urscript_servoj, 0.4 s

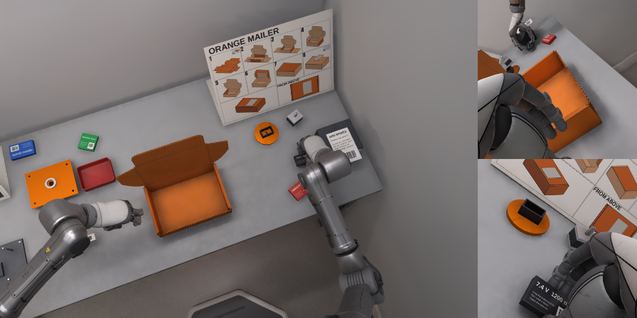R joints 6 28 3 104 23 -75 10, 573 -459 809, -3 0 -100, 100 -7 -3, 30, tips 15 29 134, 26 75 135, 7 75 135, -11 45 62. L joints 42 52 -47 117 84 -65 -30, 541 138 912, 0 0 -100, -1 100 0, 30, tips 15 -28 134, 25 -74 135, 7 -74 135, -11 -44 72. Torso joints 769. Base. Camera 241 -100 2099, 30 -11 -95, -34 -94 0
servoj([0.1037, 0.4963, 0.0509, 1.8215, 0.4100, -1.3064, 0.1795]) # right
rq_move(180) # right
set_thumb([0.015, 0.029, 0.134]) # right
set_index([0.026, 0.075, 0.135]) # right
set_middle([0.007, 0.075, 0.135]) # right
set_ring([-0.011, 0.045, 0.062]) # right
servoj([0.7317, 0.9152, -0.8287, 2.0362, 1.4734, -1.1405, -0.5235]) # left
rq_move(181) # left
set_thumb([0.015, -0.028, 0.134]) # left
set_index([0.025, -0.074, 0.135]) # left
set_middle([0.007, -0.074, 0.135]) # left
set_ring([-0.011, -0.044, 0.072]) # left
set_torso([0.769])
set_base([0.000, 0.000, 0.0000])

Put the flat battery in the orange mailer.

servoj([0.1729, 0.5407, 0.0754, 1.9972, 0.4496, -1.5405, 0.2604]) # right
rq_move(217) # right
set_thumb([0.017, 0.054, 0.125]) # right
set_index([0.024, 0.061, 0.132]) # right
set_middle([0.006, 0.061, 0.131]) # right
set_ring([-0.011, 0.046, 0.060]) # right
servoj([0.7307, 0.9152, -0.8289, 2.0357, 1.4730, -1.1396, -0.5248]) # left
rq_move(180) # left
set_thumb([0.015, -0.027, 0.134]) # left
set_base([0.000, 0.000, 0.0002])
